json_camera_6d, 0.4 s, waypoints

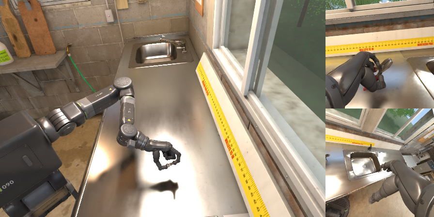R -379 -14 382, 10 79 61, 73 36 -58, 96, tips 15 -12 123, 21 106 124, 4 106 125, -13 107 122, -28 104 102. L 37 233 800, 45 89 7, -89 45 -1, 14, tips 16 -26 107, 20 -65 108, 6 -45 63, -10 -43 56, -22 -42 51. Camera 1789, -9 -79 -61
{"right": {"position": [-0.379, -0.014, 0.382], "rotation": [0.674, -0.500, 0.544, 0.732, 0.355, -0.581], "gripper": 0.096, "thumb": [0.015, -0.012, 0.123], "index": [0.021, 0.106, 0.124], "middle": [0.004, 0.106, 0.125], "ring": [-0.013, 0.107, 0.122], "little": [-0.028, 0.104, 0.102]}, "left": {"position": [0.037, 0.233, 0.800], "rotation": [0.044, 0.058, -0.997, -0.894, 0.448, -0.014], "gripper": 0.014, "thumb": [0.016, -0.026, 0.107], "index": [0.020, -0.065, 0.108], "middle": [0.006, -0.045, 0.063], "ring": [-0.010, -0.043, 0.056], "little": [-0.022, -0.042, 0.051]}}

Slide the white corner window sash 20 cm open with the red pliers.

{"right": {"position": [-0.380, -0.014, 0.383], "rotation": [0.674, -0.501, 0.543, 0.732, 0.355, -0.581], "gripper": 0.096, "thumb": [0.015, -0.012, 0.123], "index": [0.021, 0.106, 0.124], "middle": [0.004, 0.106, 0.125], "ring": [-0.013, 0.107, 0.122], "little": [-0.028, 0.104, 0.102]}, "left": {"position": [0.051, 0.178, 0.771], "rotation": [0.079, -0.048, -0.996, -0.757, 0.647, -0.091], "gripper": 0.001, "thumb": [0.019, -0.043, 0.099], "index": [0.021, -0.045, 0.096], "middle": [0.006, -0.045, 0.063], "ring": [-0.010, -0.042, 0.055], "little": [-0.022, -0.042, 0.051]}}
